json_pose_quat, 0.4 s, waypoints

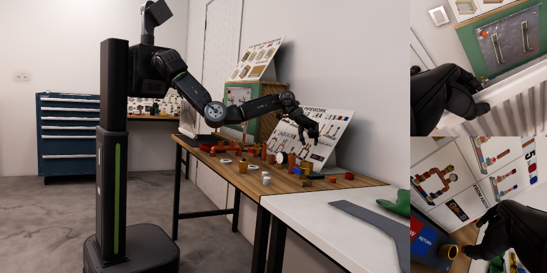R 514 -633 906, -16 -39 -91, 92 -38 0, 23, tips 13 15 105, 13 65 105, 6 36 62, -8 33 55, -18 33 50. L 469 363 1039, 13 -44 -89, -95 20 -24, 17, tips 13 -25 104, 17 -55 105, 3 -54 105, -11 -53 102, -23 -54 92. Base. Camera -438 -1308 1078, 54 82 -16, 84 -54 7
{"right": {"position": [0.514, -0.633, 0.906], "rotation": [0.121, 0.811, 0.543, -0.180], "gripper": 0.023, "thumb": [0.013, 0.015, 0.105], "index": [0.013, 0.065, 0.105], "middle": [0.006, 0.036, 0.062], "ring": [-0.008, 0.033, 0.055], "little": [-0.018, 0.033, 0.050]}, "left": {"position": [0.469, 0.363, 1.039], "rotation": [0.086, 0.590, -0.771, 0.222], "gripper": 0.017, "thumb": [0.013, -0.025, 0.104], "index": [0.017, -0.055, 0.105], "middle": [0.003, -0.054, 0.105], "ring": [-0.011, -0.053, 0.102], "little": [-0.023, -0.054, 0.092]}, "base": [0.000, 0.000, 0.000]}

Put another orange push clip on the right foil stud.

{"right": {"position": [0.513, -0.633, 0.906], "gripper": 0.024}, "left": {"position": [0.466, 0.399, 1.042], "rotation": [0.085, 0.591, -0.770, 0.223], "gripper": 0.002, "thumb": [0.016, -0.047, 0.096], "index": [0.017, -0.044, 0.102], "middle": [0.003, -0.049, 0.103], "ring": [-0.010, -0.049, 0.101], "little": [-0.023, -0.053, 0.091]}, "base": [0.001, -0.030, 0.000]}
